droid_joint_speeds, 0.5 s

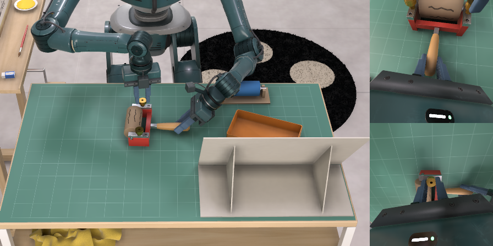R joints 81 24 -79 95 -99 97 64, 461 -64 73, 1 0 -100, -10 99 0, 22. L joints 44 17 -31 78 -108 85 -70, 540 43 19, 4 -70 -72, -97 13 -18, 25. Torso joints 343. Base. Camera 1904 -113 1344, -72 9 -69, 11 99 2

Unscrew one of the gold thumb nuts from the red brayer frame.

[0.06, 0.01, -0.07, -0.01, 0.06, -0.06, -2.06, 1.00, 0.00, 0.00, 0.00, 0.00, 0.00, 0.00, 0.00, 1.00, 0.000, 0.000, 0.000, 0.000]
